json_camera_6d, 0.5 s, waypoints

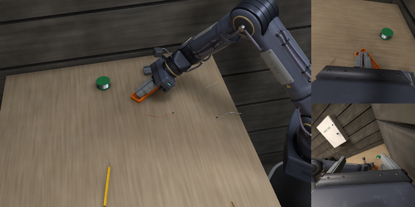R 242 -416 1242, -92 34 -19, -29 -27 92, 110. L -50 -37 1337, -75 57 32, -19 -66 73, 4. Camera 903, -5 -73 -68
{"right": {"position": [0.242, -0.416, 1.242], "rotation": [-0.262, -0.900, -0.349, -0.292, -0.270, 0.917], "gripper": 0.110}, "left": {"position": [-0.050, -0.037, 1.337], "rotation": [-0.629, -0.487, -0.606, -0.190, -0.660, 0.727], "gripper": 0.004}}

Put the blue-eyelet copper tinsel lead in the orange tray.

{"right": {"position": [0.242, -0.415, 1.241], "rotation": [-0.262, -0.900, -0.350, -0.293, -0.271, 0.917], "gripper": 0.110}, "left": {"position": [-0.050, -0.040, 1.334], "rotation": [-0.629, -0.487, -0.606, -0.190, -0.659, 0.727], "gripper": 0.019}}
